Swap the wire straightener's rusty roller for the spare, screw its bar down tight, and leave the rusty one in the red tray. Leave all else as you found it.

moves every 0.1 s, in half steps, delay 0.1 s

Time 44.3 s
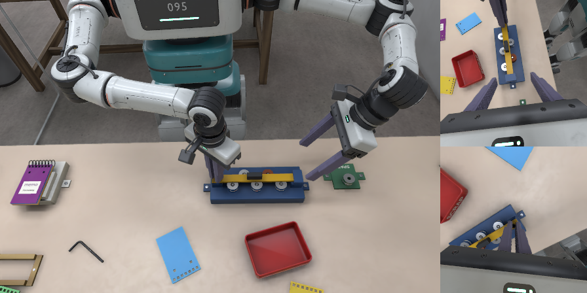C554 R490666345500600500408500540009e419599371 L546653348453588501502500600090e600602419

R500500500500392500500
R500500500498392500500
R500500500498392500500
R500500500500392500500
R500500500500394502500
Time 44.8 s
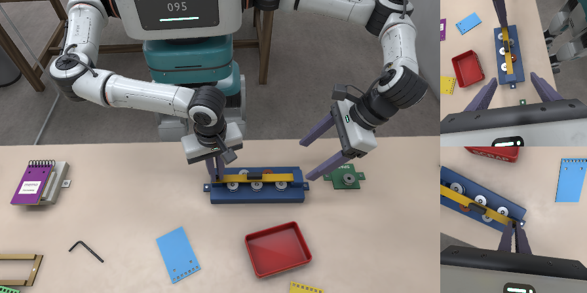C554 R490666345500600500413500450009e419598371 L546653348453588501502500600090e600602419

R500500500500400502500
R500500500500434500500
R500500500500472500500
R500500500500492500500
hold
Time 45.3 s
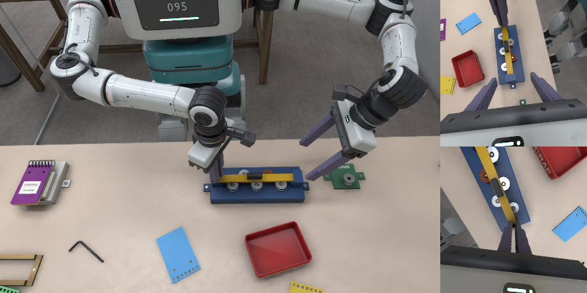C554 R490666345500600500449500414009e419598371 L546653348453588501502500600090e600602419

hold
R500498500
R500496500
R500492500
R500492500
R500494500
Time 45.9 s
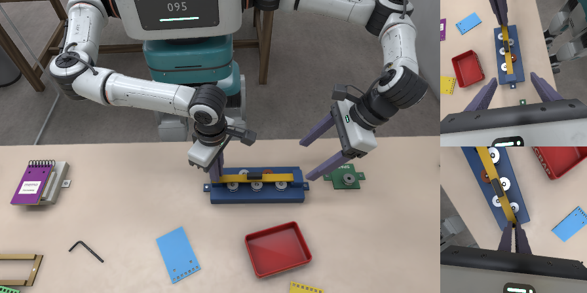C554 R490665345500600500449500414009e419597371 L546653348453588501502500600090e600602419

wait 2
R500500500
hold
R500494500500502500500
R500484500500508500500
R494474498498514498500
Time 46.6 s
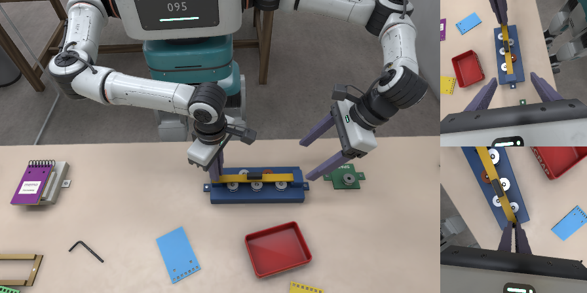C554 R490663345500600500447500415009e419596371 L546653348453588501502500600090e600602419

R482466495496518496500
R461470489490520493500e444494494
R439482484485520491500
R425490481481520489500 L494502500500500500460
R421490479479520487500 L484504499500500500460
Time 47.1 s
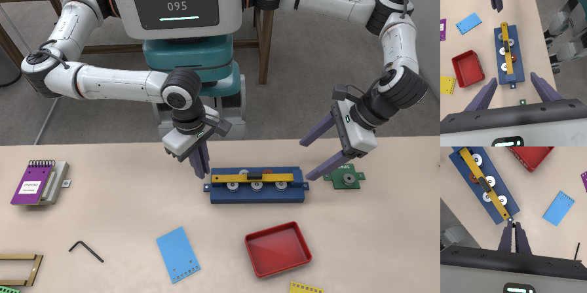C554 R475656341508599485430495429009e400594370 L545653348453588501502500600090e600602419

R423490479479520487500 L466506498500500498460
R427490481481518487500 L444508496500500496500
R439492484485514491500 L424510493500500496465
R459496489490510495500 L412514492500500496500
R478498495494506498500 L410514492500500496500
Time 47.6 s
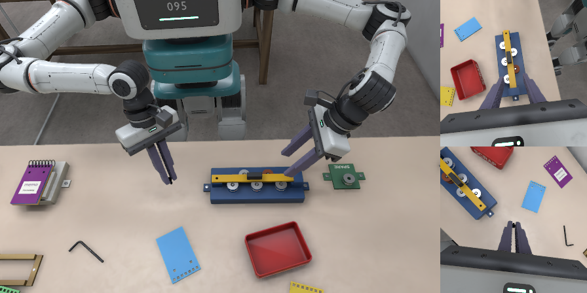C554 R459654337514594469421492440009e378595376 L527656346456590501502500600048e595604411

L418512492
L436510496500498498500
L460506497
L478502496498500500500
hold
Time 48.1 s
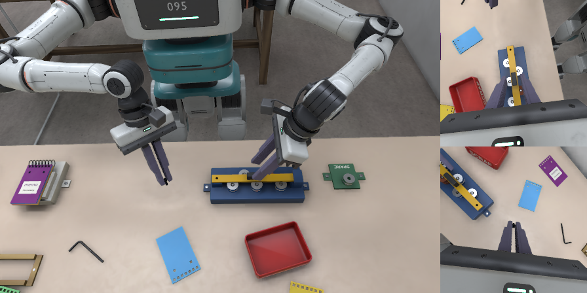C554 R459654337514594469420492440009e377595377 L514658345458591500501500600036e589606403

hold
hold
L502508502
L502518502
L500524500
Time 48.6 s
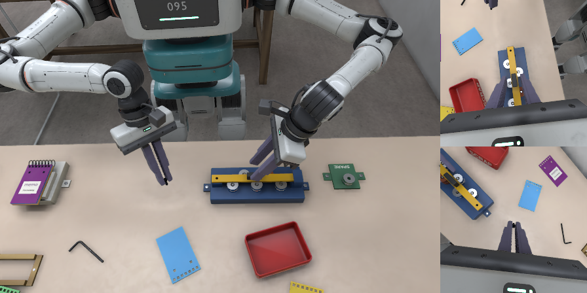C554 R459654337514594469420492440009e377595377 L514660345457590500501500600036e590607403

L500526500
L502524500e500502500
L502520500e502500502
hold
hold
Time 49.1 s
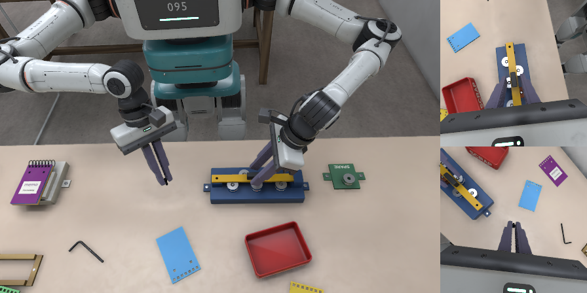C554 R459654337514594469420492440009e377595377 L514665345457590500501500600036e590608403

L500500500
L500502500500500500464
hold
hold
hold
hold
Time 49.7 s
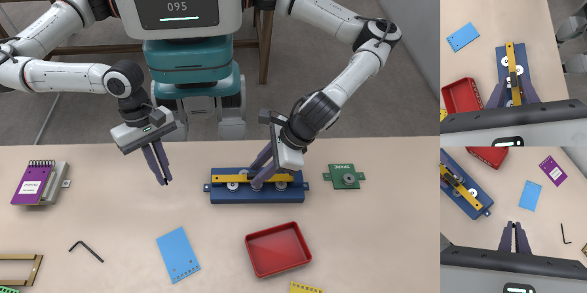C554 R459654337514594469420492440009e377595377 L514665345457590500501500600017e590608403

hold
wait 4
L492500499
L484500501
L478500500
L478498500
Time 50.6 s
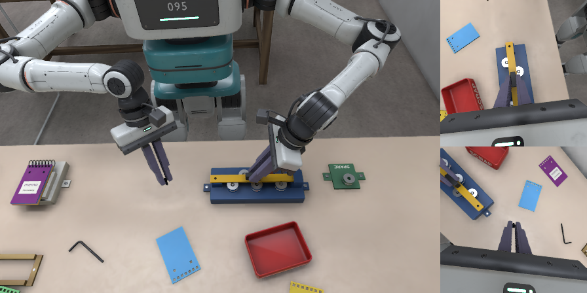C554 R459654337514594469420492440009e377595377 L512665345458591500501500600014e589608402

L484490501500500500500
L492480503
L498478522
L503482546
L505492571
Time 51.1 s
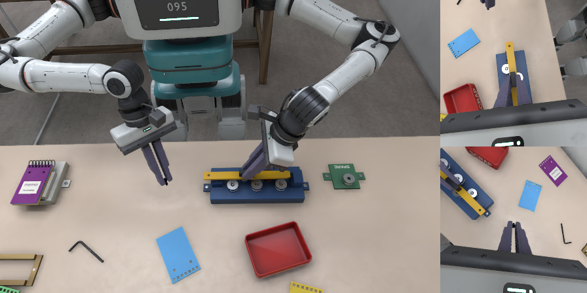C554 R459654337514594469420492440009e377595377 L509662350458591500501500600013e590607404

L508502583
L509522575
L508542557
L504554530
L501554508
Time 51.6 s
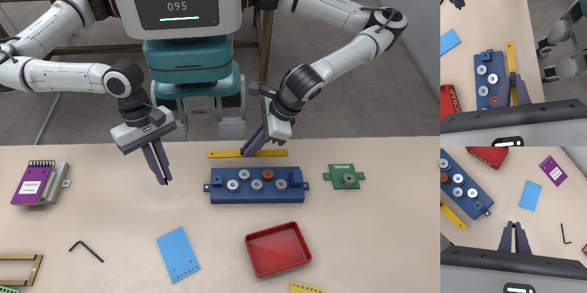C554 R459654337514594469420492440009e377595377 L511668367458591500501500600013e597608415

L502540500
L502526500
L502518500
L500514500500500500526
L498508498
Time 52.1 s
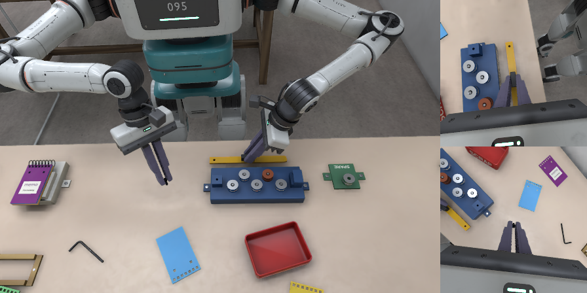C554 R459654337514594469420492440009e377595377 L512678367458591501501500600013e597611416

hold
hold
hold
hold
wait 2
L500488500
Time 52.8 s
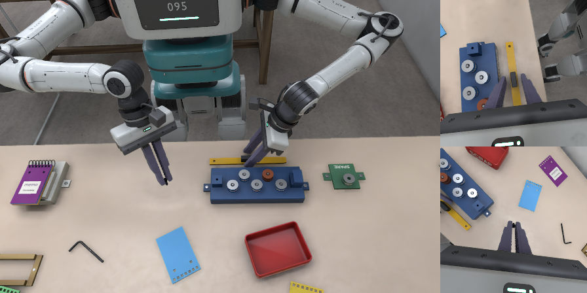C554 R459654337514594469420492440009e377595377 L511678367458591500501500600039e597611415

L502474500
L502450500e504476498
L504434494
L520446467
L540470439
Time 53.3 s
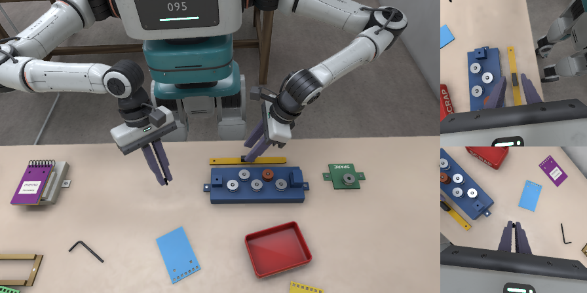C554 R459654337514594469420492440009e377595377 L512666365458591500501500600039e597606415

L547490429
L543502435
L531504454
L518502471
L509502487
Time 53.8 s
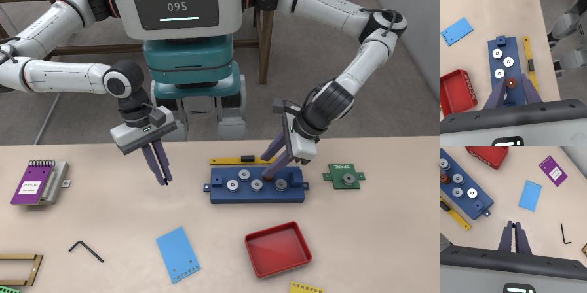C554 R459654337514594469420492440009e377595377 L523665350457590501501500600039e595607410

hold
hold
L500500500
L500502500
L500508500
L500516500
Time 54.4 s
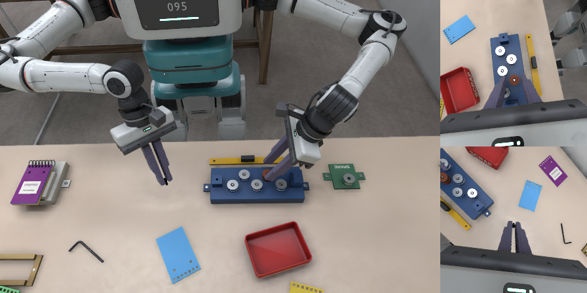C554 R459654337514594469420492440009e377595377 L524665349458591500501500600039e595607410

L500522500
L500524500
L500522502
L500518502
L502510500
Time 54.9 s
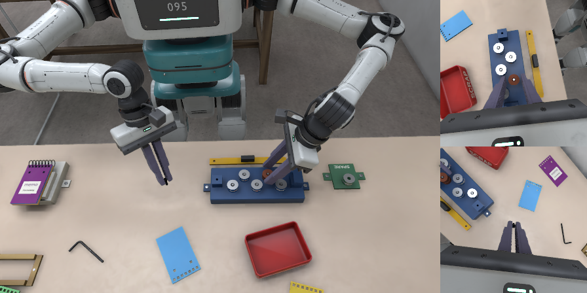C554 R459654337514594469420492440009e377595377 L524671349458591501501500600039e595609411

hold
hold
L500500500500500500461
hold
hold
hold
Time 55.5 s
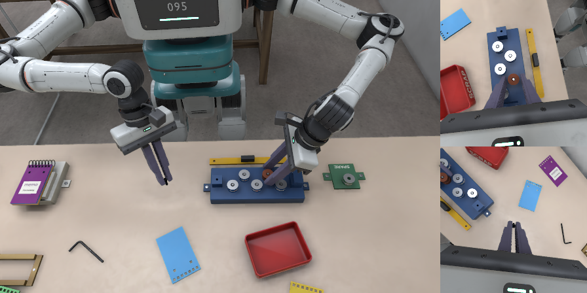C554 R459654337514594469420492440009e377595377 L524672349458591500501500600028e595609411

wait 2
L500490500
L500478500
L500464498
L498456494500498500500
L500464474500488500500
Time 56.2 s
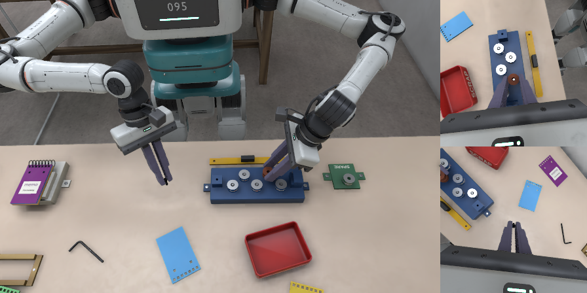C554 R459654337514594469420492440009e377595377 L524666348458591500501500600028e595607410

L499480454500478500500
L500494438500472500500
L501502430500468500500e482496473
L501506426500466500500
L501506428498466500500
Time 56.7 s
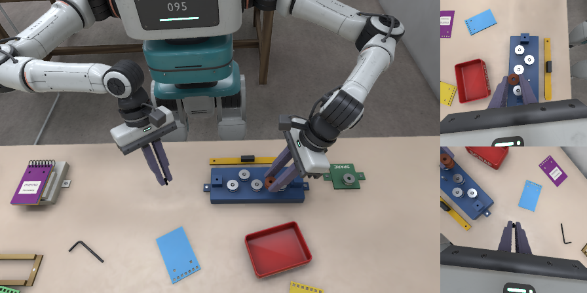C554 R459654337514594469420492440009e377595377 L524663334459591491477499597028e590606403

L501506428498466500500
L503506428498466500500
L503508428498468500500
L503508428498468500500
L503506430500468500500
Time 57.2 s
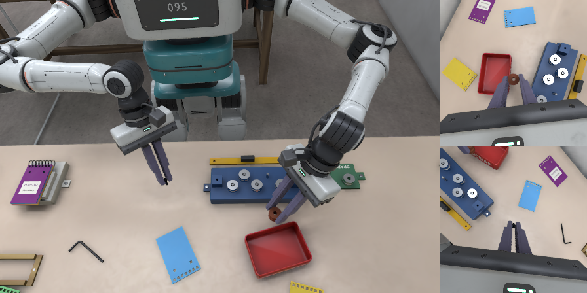C554 R459654337514594469420492440009e377595377 L525665313464591478448499585028e582607394

L503504434500468500500
L501502450498476500500
L502502468498484498500
L503502484
hold
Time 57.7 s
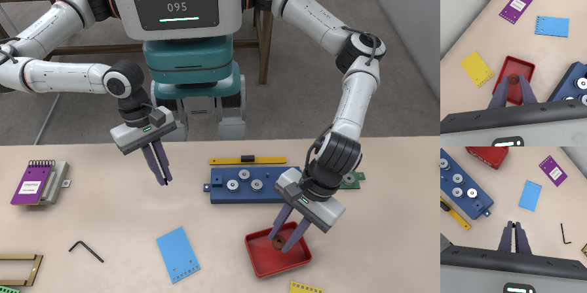C554 R459654337514594469420492440009e377595377 L525666300470591471430500572028e575607388

hold
hold
L500510504
L498520504
L500536504
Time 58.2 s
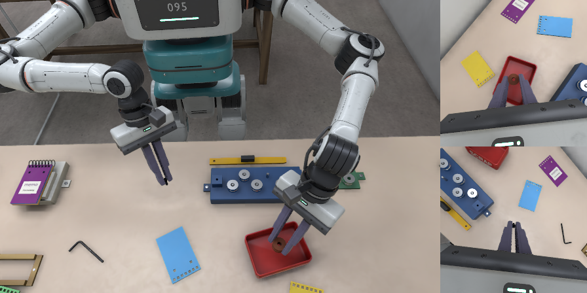C554 R459654337514594469420492440009e377595377 L525669300470591471430500572028e575608389

L500544502
L500540500
L500528500
L500518500
L500514500500500500510
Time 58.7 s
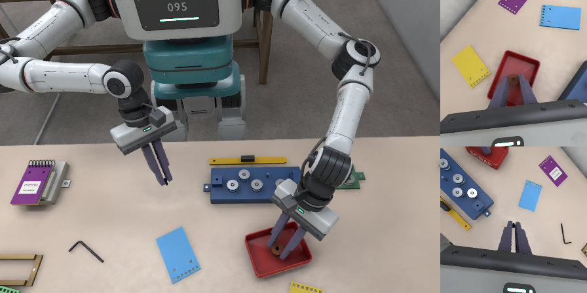C554 R459654337514594469420492440009e377595377 L525677300470591471430500572028e574612389

hold
L498502500
hold
hold
hold
L500488500
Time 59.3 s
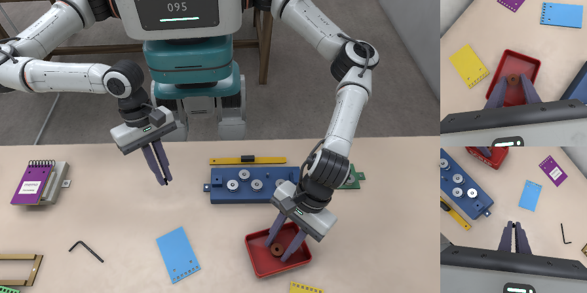C554 R459654337514594469420492440009e377595377 L525678300470591471430500572038e574612389

L500474500
L502452500
L504434504500500500510
L517426515
L536432531
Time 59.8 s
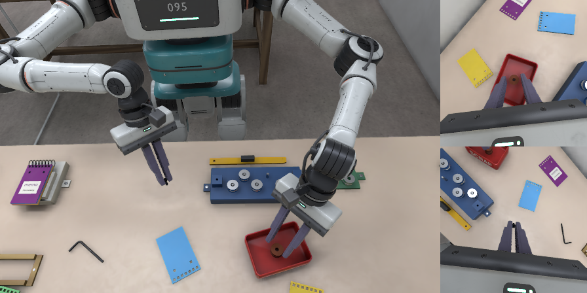C554 R459654337514594469420492440009e377595377 L526666301470591470430500572038e577607390

L557460546
L572490557
L578506563
L578506563502500500500
L576506565
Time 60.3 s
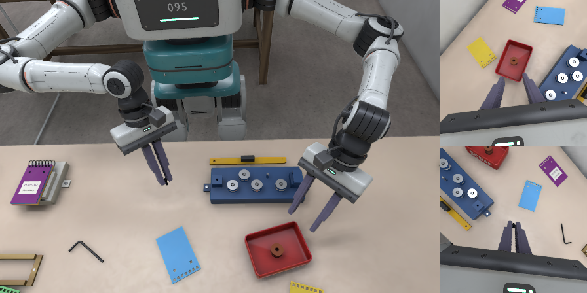C554 R459654337514594469420492440009e377596377 L544660315470591470430500571048e593604407

L576506563
L578508563
L578510563502500498500
L576516561
L572524561
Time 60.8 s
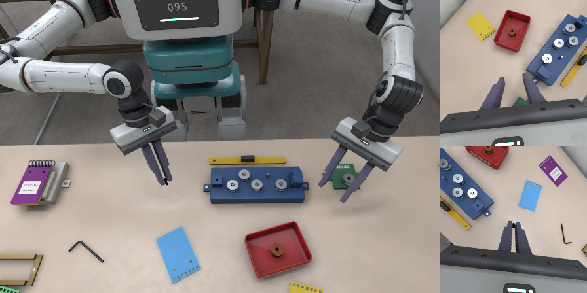C554 R459654337514594469420492440009e377596377 L565662333471591471430501571048e603602428

L565530553
L553532544
L536526531
L521516517
L509508509
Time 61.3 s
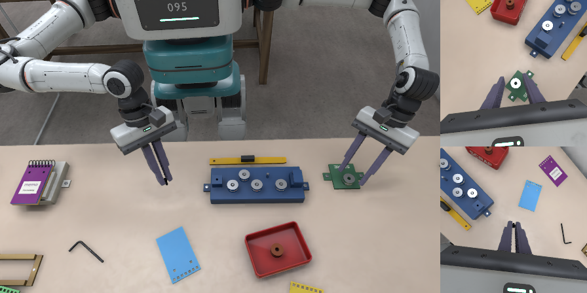C554 R459654337514594469420492440009e377595377 L579669346471591471430500571048e606599439

L504502502
hold
hold
L498510502
L496520504
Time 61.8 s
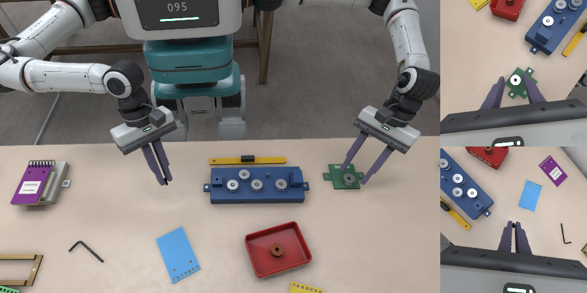C554 R459654337514594469420492440009e377595377 L580671346471591471430500571048e606599440

L498526504
L498526502
L500524500
L500520500
L500512500
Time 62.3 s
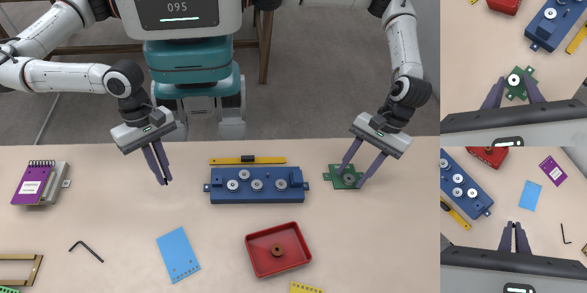C554 R459654337514594469420492440009e377595377 L579677346471591471430500571048e606600439

hold
hold
L500500502500500500460
L500500502500500500460
L500500500500500500460
L500500500500500500460
